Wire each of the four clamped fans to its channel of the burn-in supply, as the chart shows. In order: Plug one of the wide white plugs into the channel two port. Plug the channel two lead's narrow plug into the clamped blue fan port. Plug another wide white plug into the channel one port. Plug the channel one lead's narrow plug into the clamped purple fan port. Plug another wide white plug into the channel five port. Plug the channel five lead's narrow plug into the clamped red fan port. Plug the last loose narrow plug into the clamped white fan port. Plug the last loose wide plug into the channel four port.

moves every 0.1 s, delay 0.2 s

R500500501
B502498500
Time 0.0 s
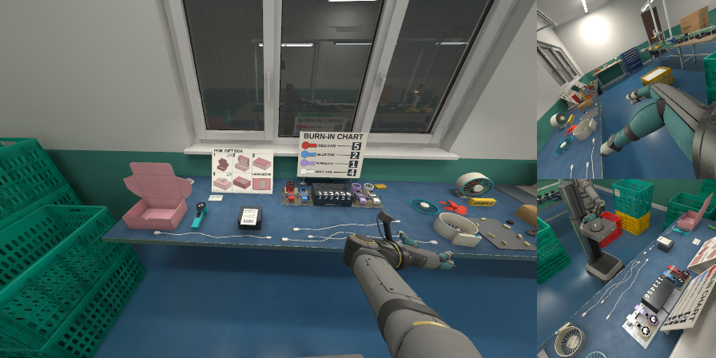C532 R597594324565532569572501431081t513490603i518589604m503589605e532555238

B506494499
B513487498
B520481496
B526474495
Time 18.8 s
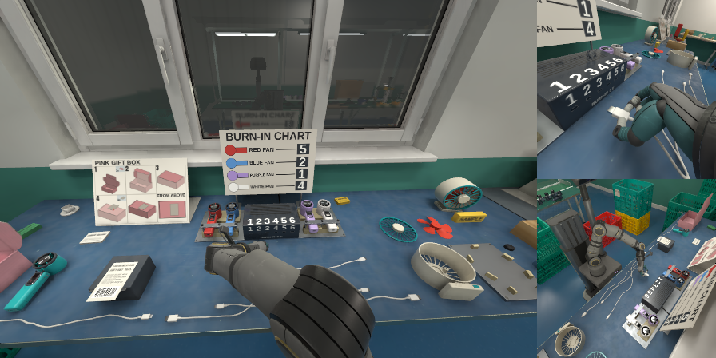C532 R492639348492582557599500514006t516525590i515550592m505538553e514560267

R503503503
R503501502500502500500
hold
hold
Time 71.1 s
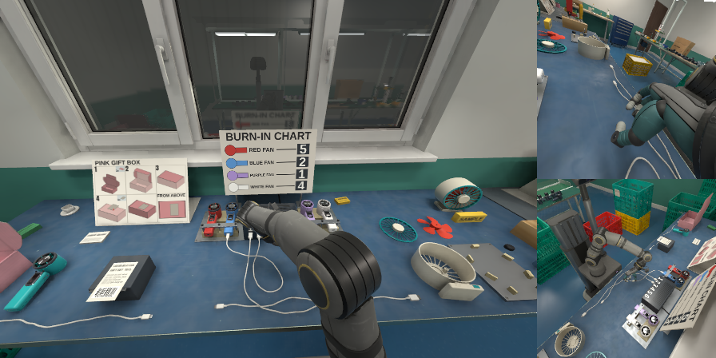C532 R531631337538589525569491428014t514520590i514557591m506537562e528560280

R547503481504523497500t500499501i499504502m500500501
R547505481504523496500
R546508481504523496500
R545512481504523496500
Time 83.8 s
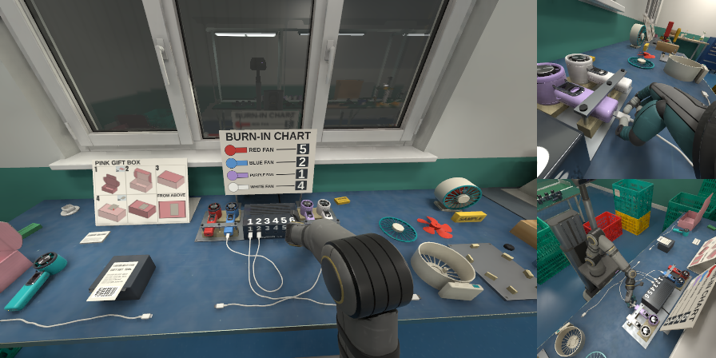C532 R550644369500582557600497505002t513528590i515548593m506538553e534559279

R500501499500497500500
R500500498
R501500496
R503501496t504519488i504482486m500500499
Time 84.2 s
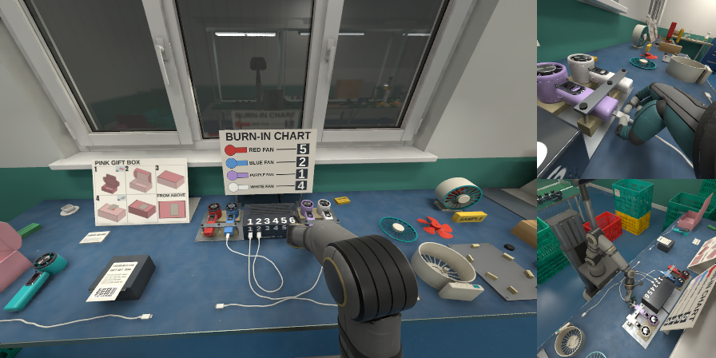C532 R550645368498582558600497508002t515528591i516548593m506538553e534558278

R504502496t503515491i503486490m500501498
R504502498t502511494i502490493m500501499
R503501499
Rm500500501
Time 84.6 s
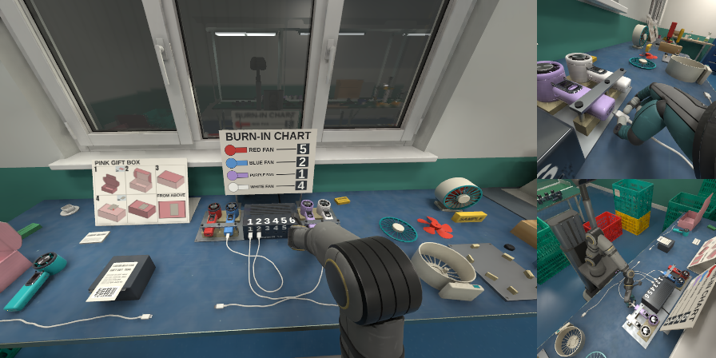C532 R550645367498582558600497508003t516528591i515547592m506538551e534558277

hold
hold
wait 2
R500499500497500500500
R499498501494500499500
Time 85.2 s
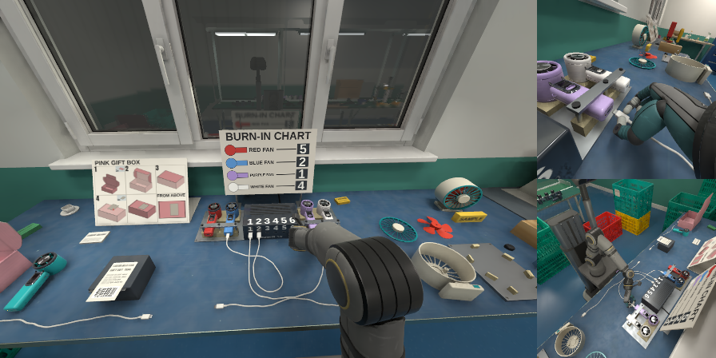C532 R551645367498582558600497508003t516527591i515547592m505538552e535558277

R498496501491500498500
R498496502489499498500
R499496501489500498500
R499497501490499498500
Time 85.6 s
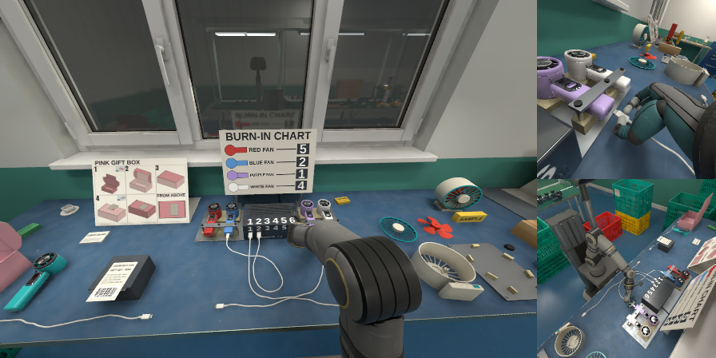C532 R550644367499586551600496509003t516527591i515547592m505538552e535558277

R499498501493500499500
R499498501496500499500
hold
R500499500499500500500
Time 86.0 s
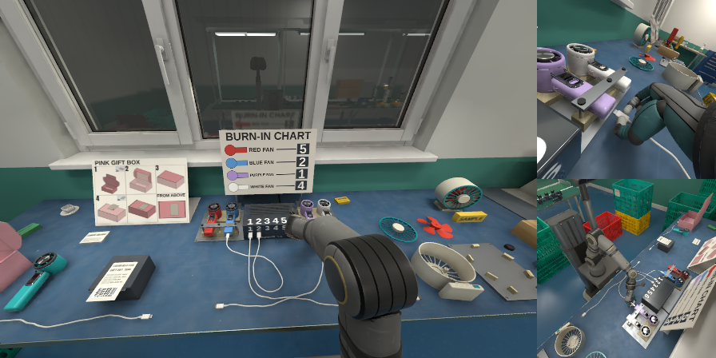C532 R550644367501591542599495509003t517527591i515547592m505538552e535559279

hold
hold
hold
hold
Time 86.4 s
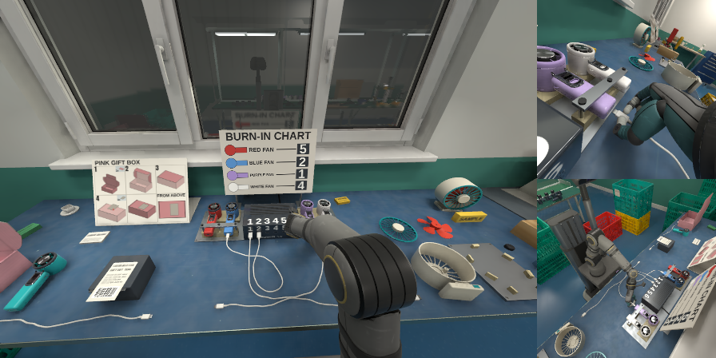C532 R550644367501591542599495510003t517527591i515547592m505538552e535559279

hold
R501499501500498500500
R501499502500496500500
R501499503
R501499504
R500499505t500512493
R500499505
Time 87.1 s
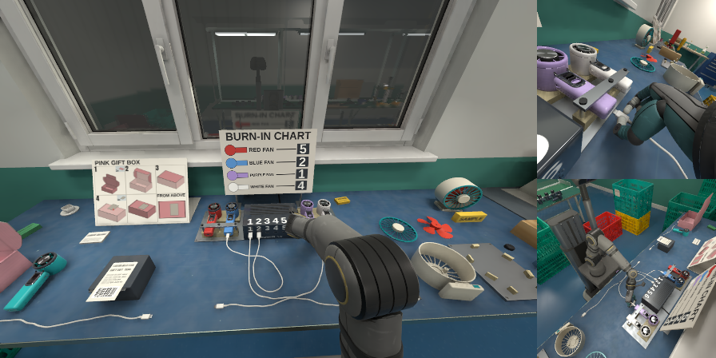C532 R550643367499591542599495513003t517527591i515547592m505538552e535558278

R500500505500502500500
R500501506500503500500t501514492i503488492
R500501506500505500500t502516491i503486491
R499501506500505500500t503519489i504484489
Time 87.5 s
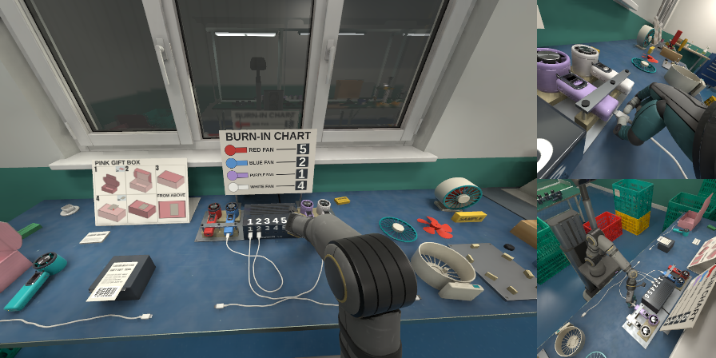C532 R550643368500591541599495512003t515527591i515547592m505538552e535559280

R499501505500504500500t504521487i504482487
R500500505t504523485i505481486
R500500504t504523483i505480484
hold
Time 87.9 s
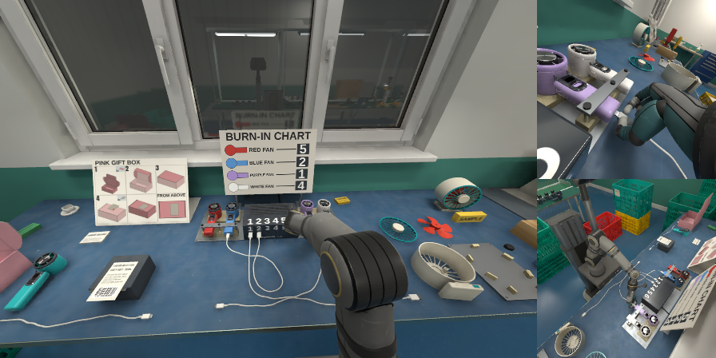C532 R550643369502591541600495507003t514528591i515548592m505538552e534560282

hold
hold
hold
R499501504500502500500
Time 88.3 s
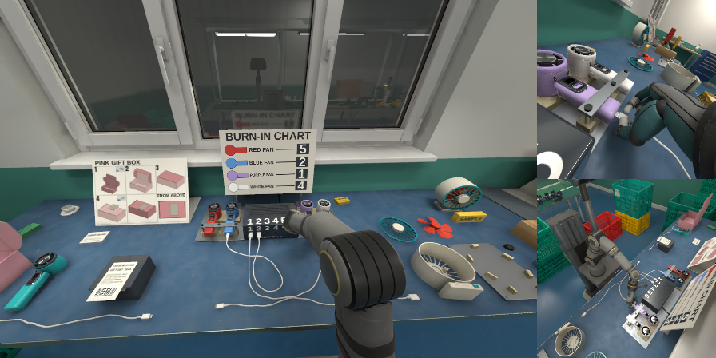C532 R550643370502591541600495506003t514528591i515548592m505538552e534560282

R499501505500503500500
R498501507500505500500
R498501508500505500500
R497501509500505500500
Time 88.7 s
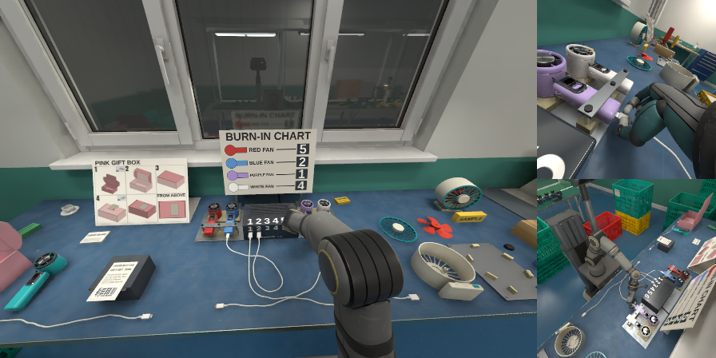C532 R550643370504591541600494503002t513528591i515548592m505538552e533560283

R497501509500504500500
R497501508500503500500
R497501508
R498501508t508521485i506478482
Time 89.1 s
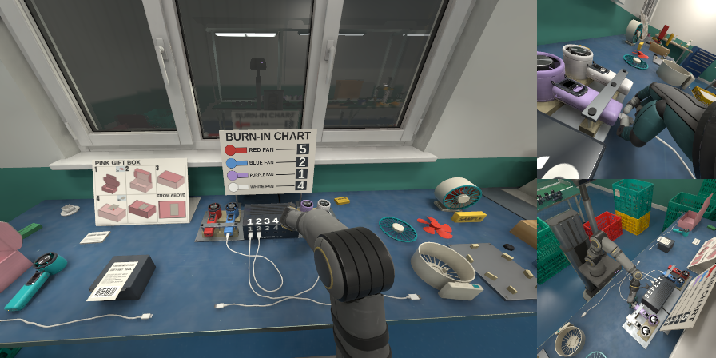C532 R550643371506591541600494498002t512529590i515549593m505538552e532562285

hold
hold
hold
hold
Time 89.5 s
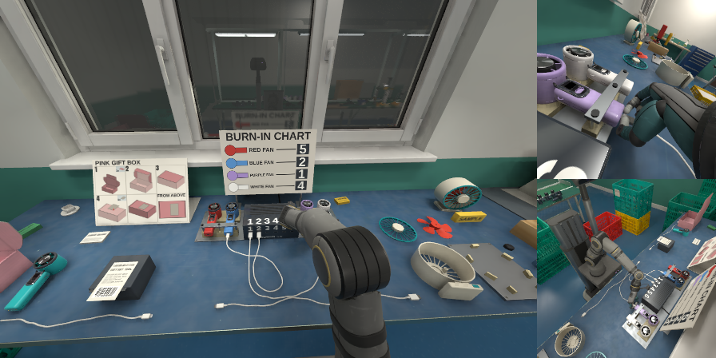C532 R549643372507591541600494497002t513529589i515549593m505538552e532562286

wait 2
R500501503t506521487
R501500501
R501500500
hold
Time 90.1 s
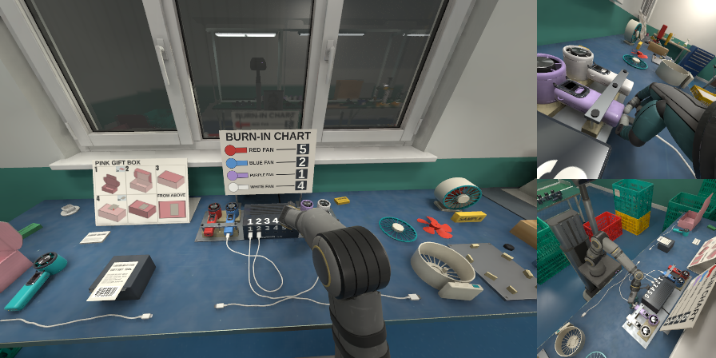C532 R550643372507591541600494497002t514529590i515549593m505538552e532562286

hold
hold
Rt503512494i503488492
Rt500501500i500500501
Rt500499500i500501500
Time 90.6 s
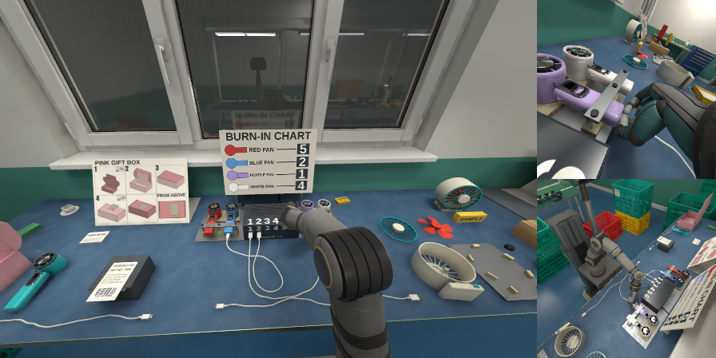C532 R550643371506591541600494497002t514528590i515548593m505538552e533562285

Rt500498500i500502500
Rt500497500i499503500
Rt500496500i499504500
Rt500491501i499509499m500499504
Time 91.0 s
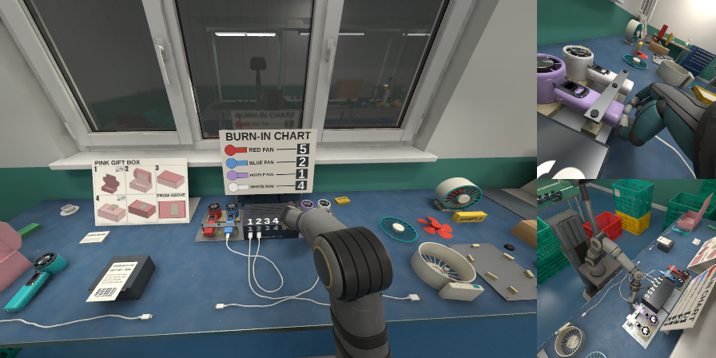C532 R550643371506591541600494497005t514527590i515550593m505538552e533562285

Rt500491502i499507499m500499505
Rt501492501i500504499m500500505
Rm500500505
Rm500500504
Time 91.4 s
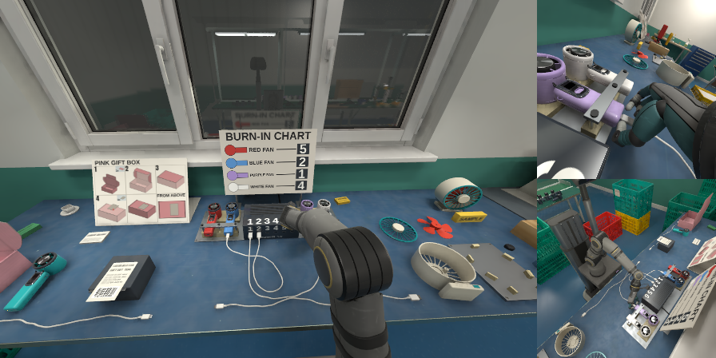C532 R550643371506591541600494497016t513518591i514557592m505538557e533562285

Rt502499500m500499504
Rt502500500
hold
Rt503501500
Rt503502500
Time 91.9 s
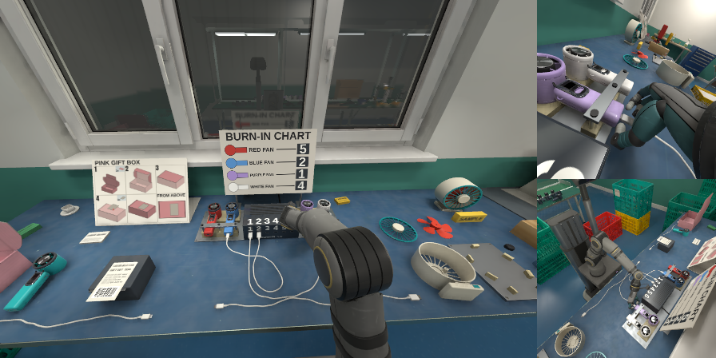C532 R550643371506591541600494497017t513518591i514557592m505537562e533562285

R501500501501500501500
R501501500503499501500t503502500
R502502498506498502500
R502503496509496503500t502501500
R503504494511495503500t502501500
R502504494511495503500t500501500
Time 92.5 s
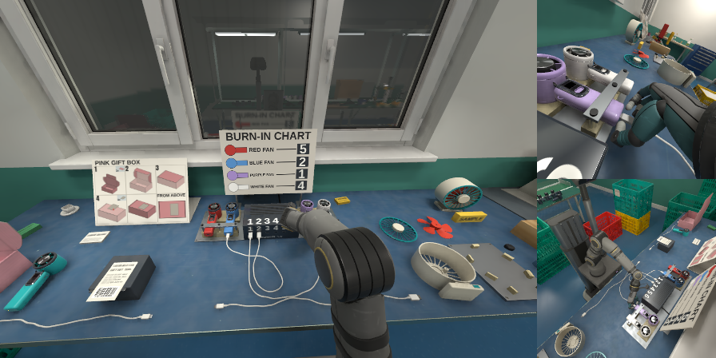C532 R550644371504589545600496499015t515519590i514557592m505537562e533561283

R502504495509496503500t499502500
R501503496506497502500
R501502497504498502500t499501500
hold
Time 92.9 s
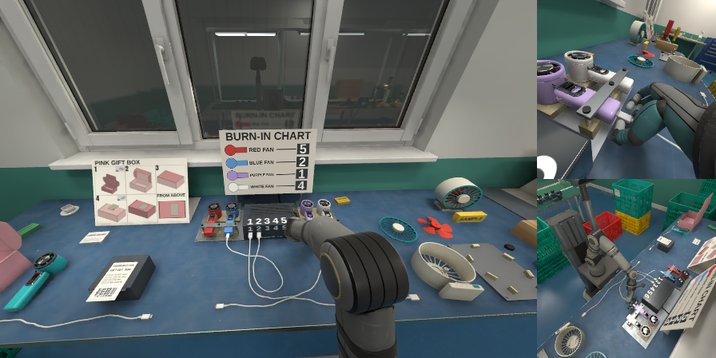C532 R550645370499584555600499504013t515521590i514557592m505537562e534559279

R501500500
hold
hold
hold
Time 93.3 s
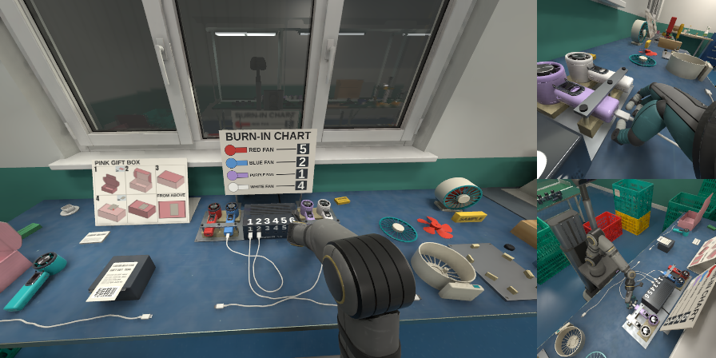C532 R550645369497582557600500505013t515522590i514557592m505537562e534559279

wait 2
Rt500504500i501495500
hold
Rt500504500i500495500
Ri500495500
Rt500502500i500495500
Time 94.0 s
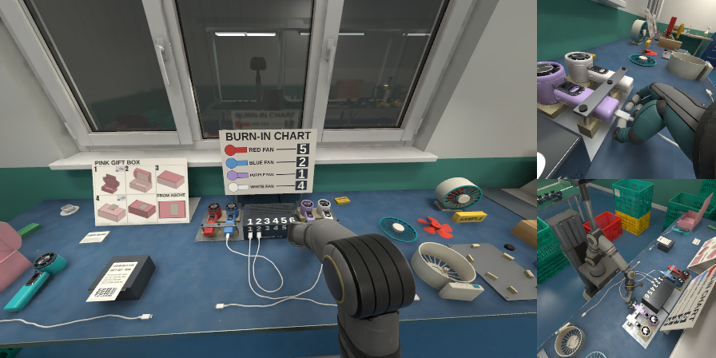C532 R550645369497582557600500505007t515525591i515553592m505537562e534559279

Rt500497500i501494500
Ri501494500
Rt500503498i501496497
Rt501514494i502489492m500500498
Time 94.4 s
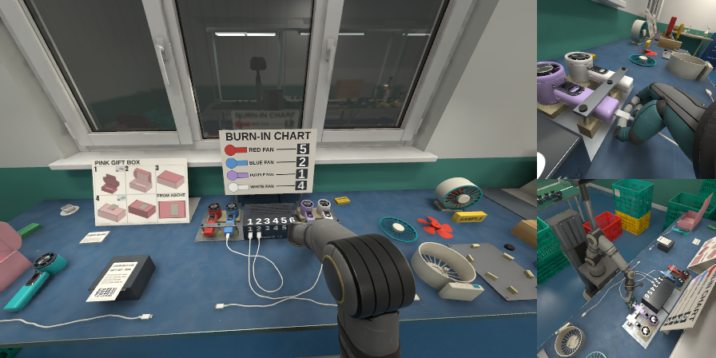C532 R550645369497582557600500505005t515523591i516546593m506537562e534559279

Rt502522488i504484486m500500497
Rt503522487i504482485
Rt503523487i504480484m500500497
hold
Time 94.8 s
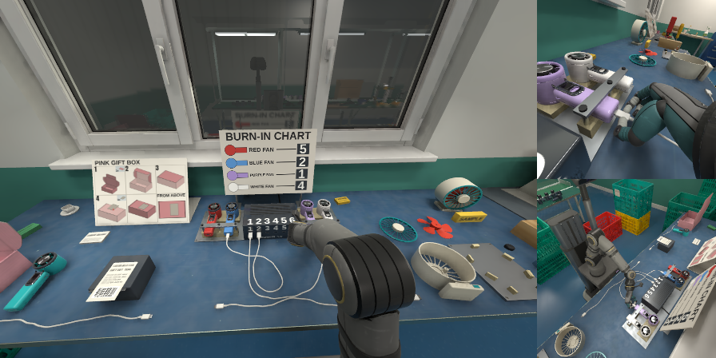C532 R550645369497582557600500505002t515527590i516546591m506537560e534559279

Rt503522486m500500497
Ri505479483
hold
Rm500500498
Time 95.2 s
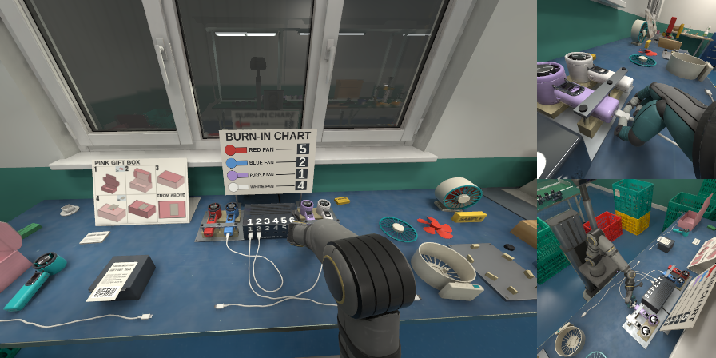C532 R550645369497582557600500505002t514527590i516547592m506537556e534559279

R500500502500502500500
R499500503500503500500
R498500504500504500500i505479482m500501498
R497499506500504500500
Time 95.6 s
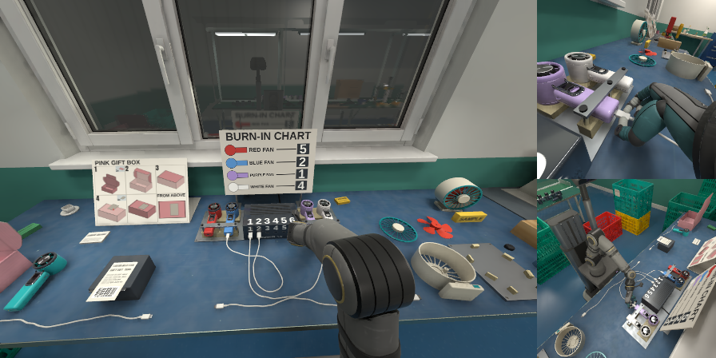C532 R550645369498582557600500504001t514528590i515547592m506537555e534559279

R496499507500504500500
R496499508500504500500
R496499509
R496499509
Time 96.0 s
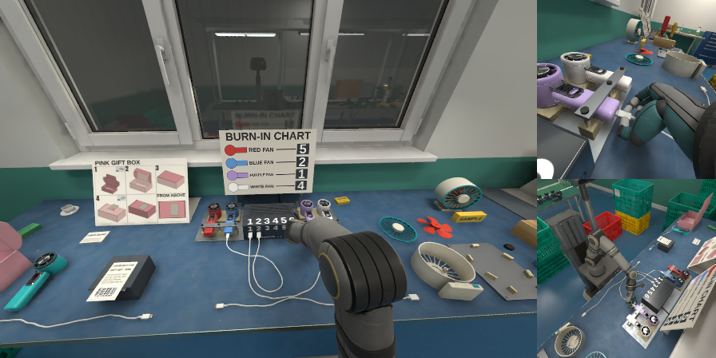C532 R550645370501582557600500498001t512529589i515547593m506538553e533560281

R496499509501500500500t506519488
hold
R497499508
hold
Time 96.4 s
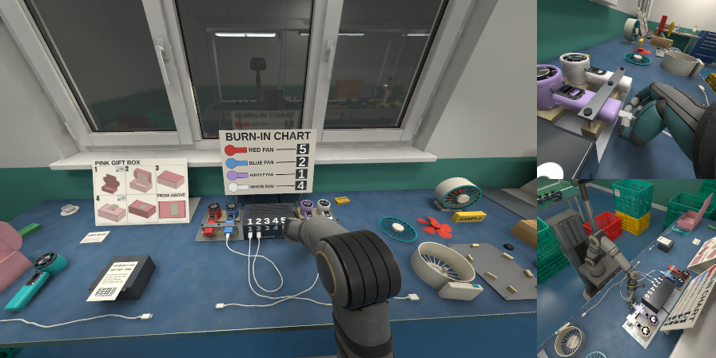C532 R549645371502582557600500496001t511529589i515547593m506538553e532560282

hold
hold
hold
R498499505
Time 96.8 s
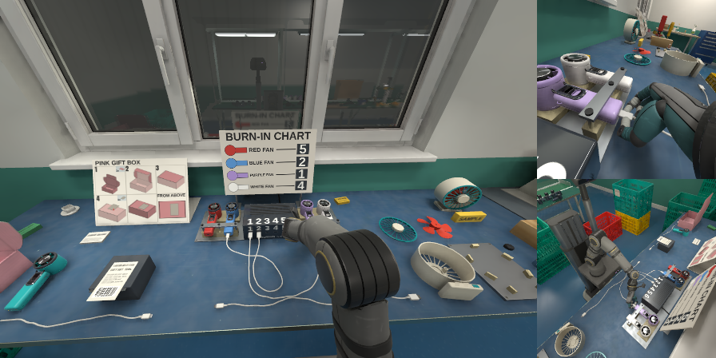C532 R549645371502582557600500496001t511529589i515547592m506538553e532560283

R499499503
R500499502
hold
Rt506520488i505479483
hold
R500499503
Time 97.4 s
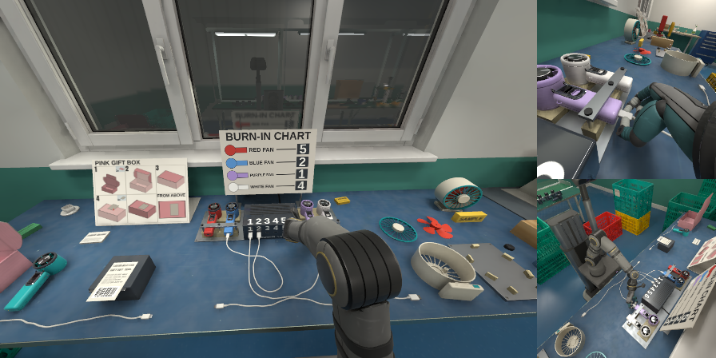C532 R550645371502582557600500497001t512529589i515547592m506538553e533560282

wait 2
Rt503511495i503488493
Rt500501500i500499500
Rt500499500i500501500
Rt500498500i500501500
Rt501498499i500502499
Rt501497500i500502500
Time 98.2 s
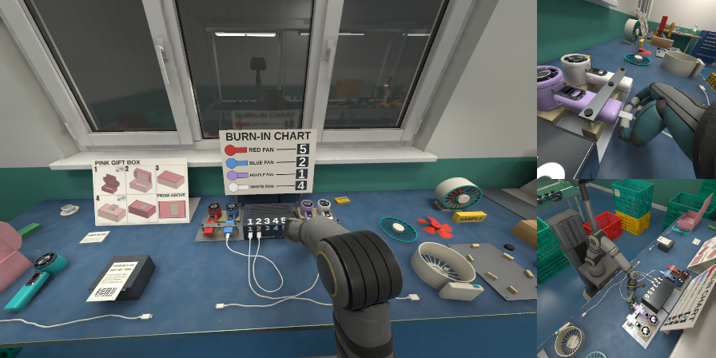C532 R550645371502582558600500497004t511527590i515549593m506538553e533560282

Rt501492500i499510499m500499503
Rt501494501i499508499m500499506
Rt502498501i499505499m500499506
Rm500500505
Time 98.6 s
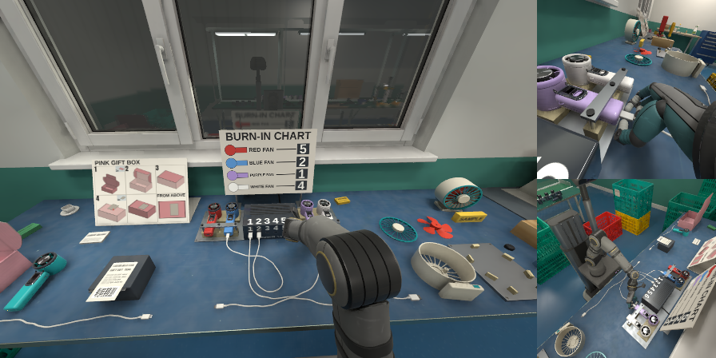C532 R549645371502582558600500497014t512521590i514556592m506537556e533560282

R501497499m500500504
R501490498
R501480492
R501469482
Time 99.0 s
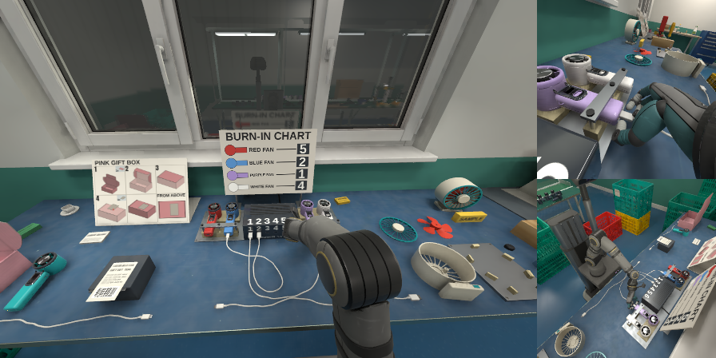C532 R550644371502582558600500497013t514521590i514558591m506536562e533560281

R501468476
R501474477
R501484485
R501492492
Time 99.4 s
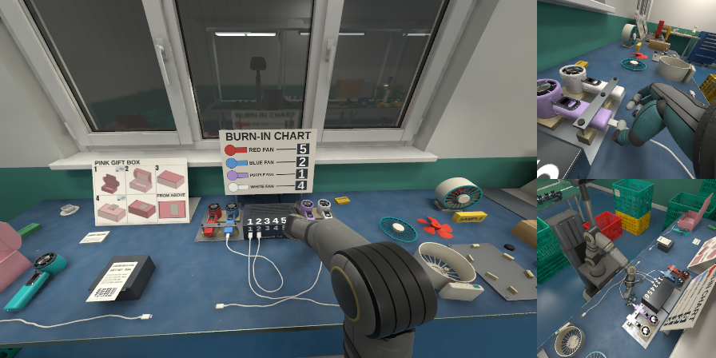C532 R550634364502582558600500497013t514521590i514558591m506536562e536556271

hold
hold
hold
hold
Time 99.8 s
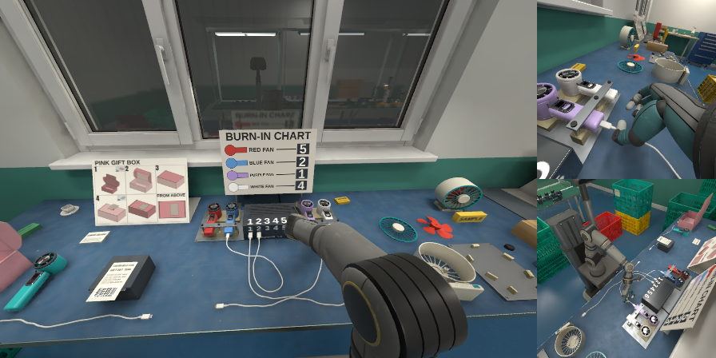C532 R550633362502582558600500497013t514521590i514558591m506536562e537555268

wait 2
R506499495500505500500t500498500i500502500
R513499489500510500500
R522498481500516500500
R528497476500521500500
R532497473499524500500
R533497472499525500500
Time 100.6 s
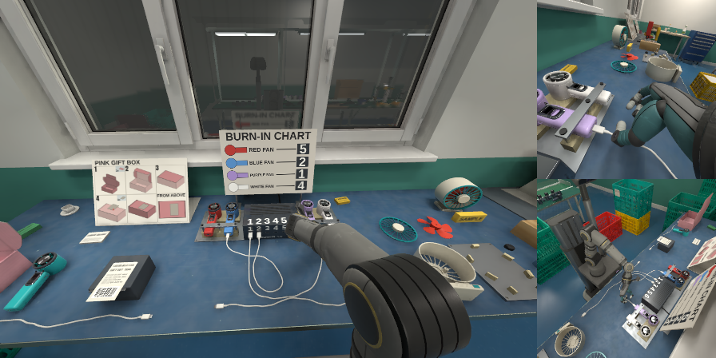C532 R555632358508582557599500486016t514520590i514559591m506536562e538555267

R534498471499525500500
R534498471500525500500
R533499471500526500500
R533499472500526500500
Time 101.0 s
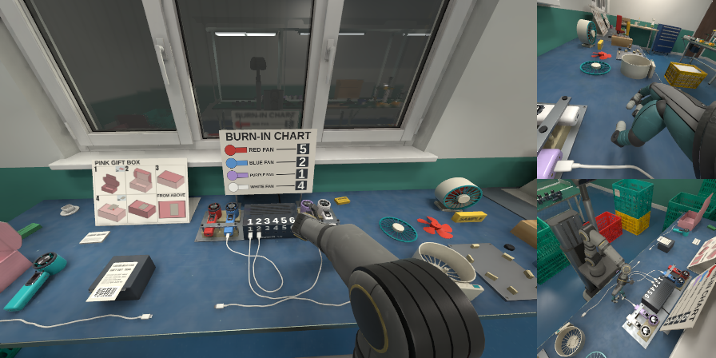C532 R566631348524582552591500458016t514520590i514559591m506536562e539554266

R533499472500526500500
R534499472499525500500
R534500472499525500500
R534502472499525500500
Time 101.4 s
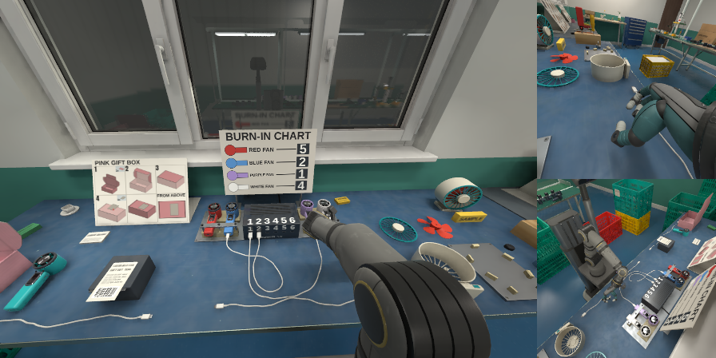C532 R578631339538582543575500433016t514520590i514559591m506536562e540555267

R534504472500525500500
R534506473500525500500
R533510473500525500500
R532514474500525500500
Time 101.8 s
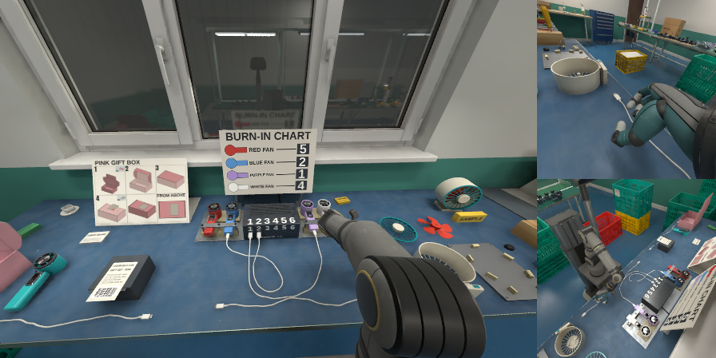C532 R589632329548582530552500415016t514520590i514559591m506536562e541555270

R529521477500525499500e502509529
R525527481500525500500
R519527486499521500500
R514523489500517500500
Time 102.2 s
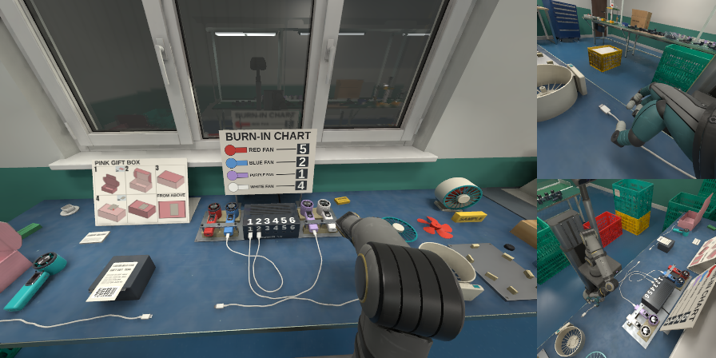C532 R600637320555582515526500403016t514520590i514559591m506536562e542558278

R509516493500511500500
R506511496500507500500
R503506498500504500500
hold
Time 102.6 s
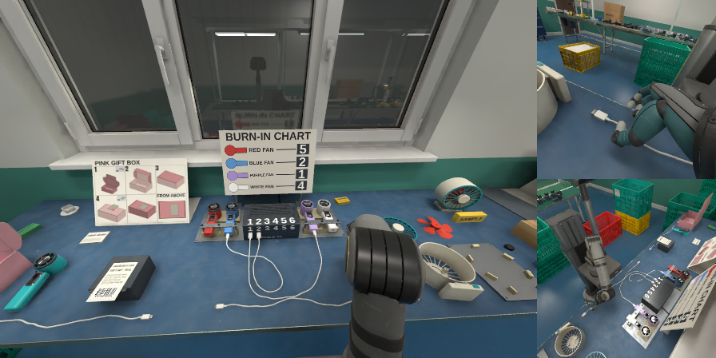C532 R605645316557582504507500400016t514520590i514559591m506536562e543561285

R501501500
hold
hold
hold
hold
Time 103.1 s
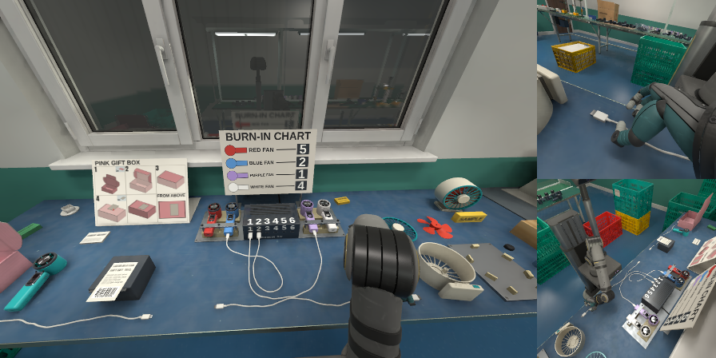C532 R605646315557582503504500400016t514520590i514559591m506536562e544562286

R508503500
R517508499500501500500
R526514499
R529518499
R523519499500501500500
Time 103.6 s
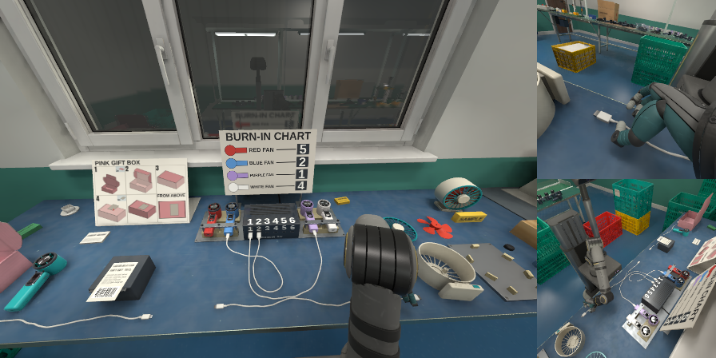C532 R610648315557582502503500400016t514520590i514559591m506536562e545564289

R515518500
R507514500
R503511501
R501507500
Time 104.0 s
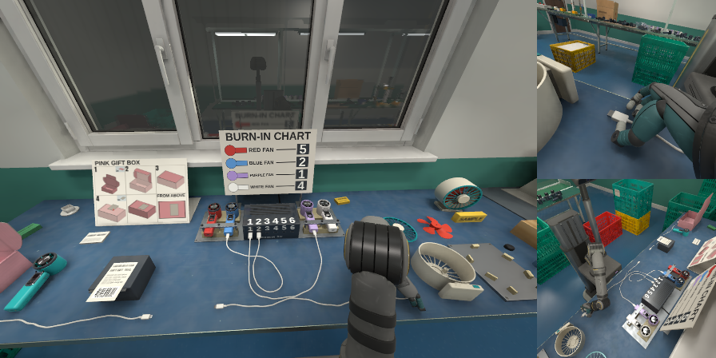C532 R616654315557582501502500400016t514520590i514559591m506536562e548568294

hold
R500502500
hold
hold
hold
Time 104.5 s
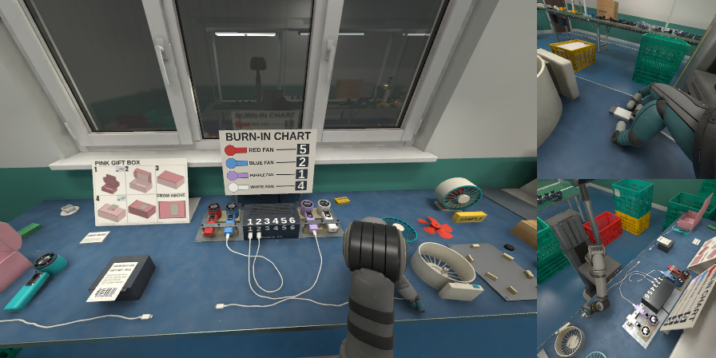C532 R616656315557582502502500400016t514519590i514559591m506536562e548568295

hold
Rt500505500i500495500
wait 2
Ri501496500
Ri501496501
Rt499502501i500496501
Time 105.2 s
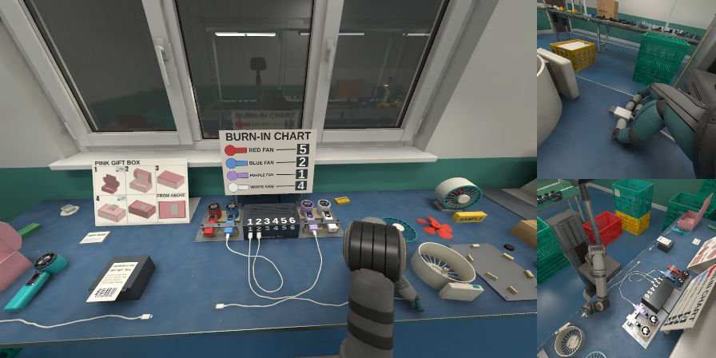C532 R616656315557582502502500400010t515523590i515555591m506536562e548568295

Rt500503500i500496500
Rt500504500i500495500
Rt500501499i501498499
Rt500507497i501493496m500500498
R501501501t501513493i503487492m500500497
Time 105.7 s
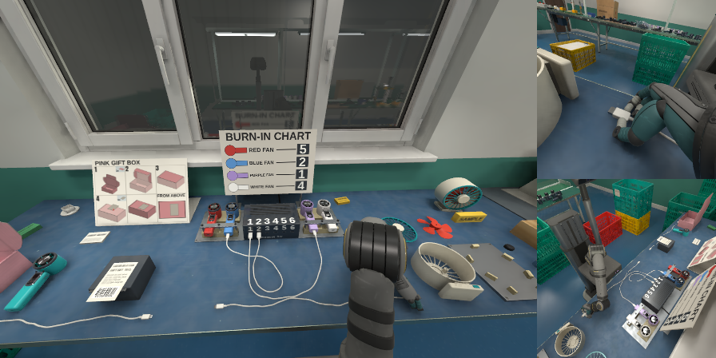C532 R616656315557582501502500400006t515525591i515550592m506536562e548568295

R501498501t501517491i503485490
R500495501m500500497
R499488501t501516492i503484491
R496480501t500512495i502488494m500500497
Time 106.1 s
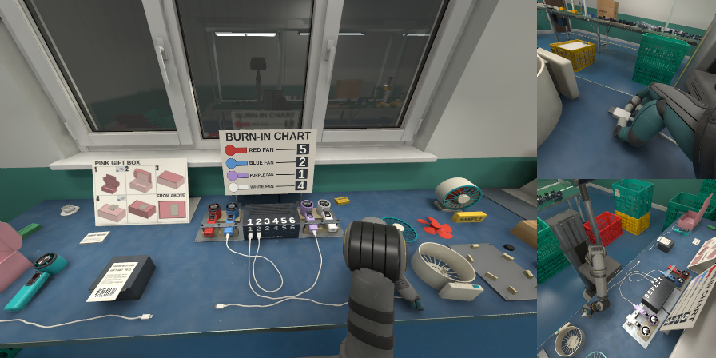C532 R616656315557582501502500400005t515526590i515550591m506537559e548568295

R494471502t500508497i501491496
R493465503m500500497
R494468502t501508496
R496476501m500500498
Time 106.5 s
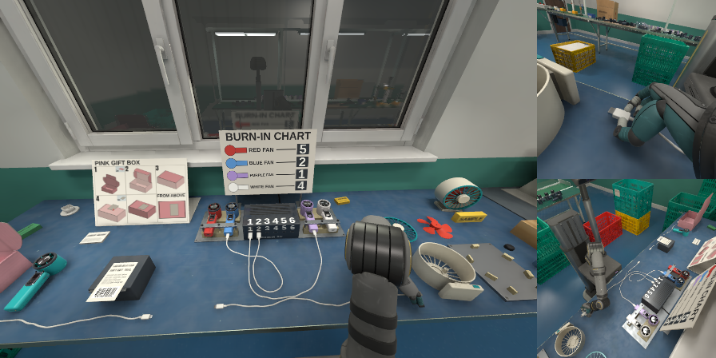C532 R615649315557582502503500400005t515526591i515550592m506537556e547565290

R498487501m500501498
hold
hold
hold
